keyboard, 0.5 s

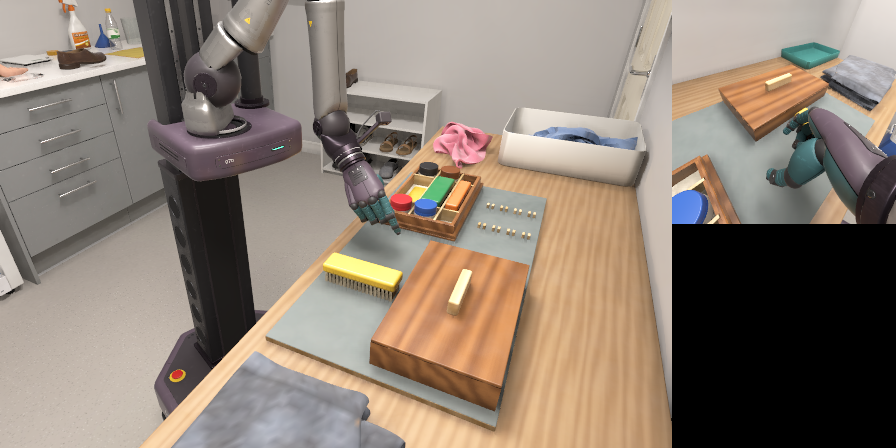R 117 464 802, 52 85 0, 5 -4 -100, 42, tips 16 8 124, 15 85 126, 6 44 74, -10 41 66, -21 39 60. Base. Camera 1359, 0 51 86, 100 0 0

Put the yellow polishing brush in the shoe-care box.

> a46 s71 i1 e20 x1
